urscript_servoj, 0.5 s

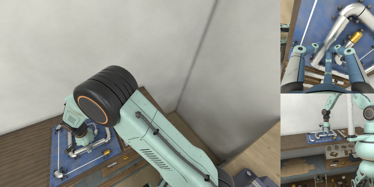R joints -37 39 98 -5 35 40, 397 328 854, 0 4 -100, 100 2 0, 17, tips 0 -25 147, 7 10 143, -8 10 143. Torso joints 276. Base. Camera 45 173 1529, 63 -32 -71, -45 -89 0
servoj([-0.6458, 0.6759, 1.7160, -0.0809, 0.6183, 0.6899])
rq_move(224)
set_thumb([0.000, -0.025, 0.147])
set_index([0.007, 0.010, 0.143])
set_middle([-0.008, 0.010, 0.143])
set_torso([0.276])
set_base([0.000, 0.000, 0.0000])

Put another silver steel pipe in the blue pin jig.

servoj([-0.6637, 0.7275, 1.6860, -0.1503, 0.6245, 0.7655])
rq_move(250)
set_thumb([0.000, -0.012, 0.142])
set_index([0.003, 0.002, 0.139])
set_middle([-0.003, 0.002, 0.139])
